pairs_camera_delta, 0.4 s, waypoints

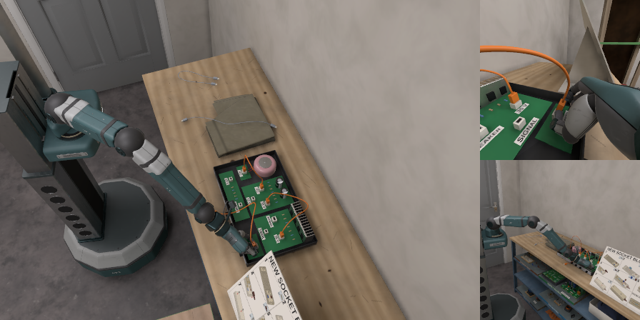R 59 320 1447, 68 30 67, 33 70 -64, 2, tips 18 36 105, 18 59 107, 7 46 63. Base. Camera 1410, 0 -55 -83

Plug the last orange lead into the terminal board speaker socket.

position x=-11 y=-9 z=-22 rotation rx=-2.9 ry=-5.9 rz=+0.6 grip=-2 thumb thumb_x=-1 thumb_y=+5 thumb_z=-3 index index_x=+1 index_y=-7 index_z=-3 middle middle_x=+0 middle_y=+0 middle_z=-2 | base forward=+0 left=+0 turn_left=+0.0
